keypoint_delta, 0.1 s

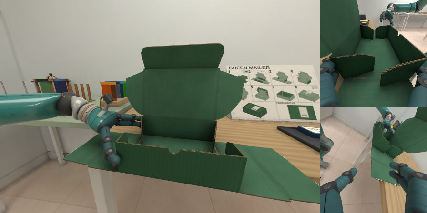R 310 155 96, -80 42 43, 9 -62 78, 73, tips 0 -46 145, 12 44 146, -12 44 147. L -63 167 274, 91 36 -19, -21 3 -98, 126, tips 0 96 131, 12 -82 141, -12 -79 143. Base. Head 7 16. Camera 986, 0 27 96, 100 0 0

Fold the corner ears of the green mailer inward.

R514535477507503519499493499t500500500i500500500m500500500 L501501500499499500499500500t500494504i500507504m500503501 E499499
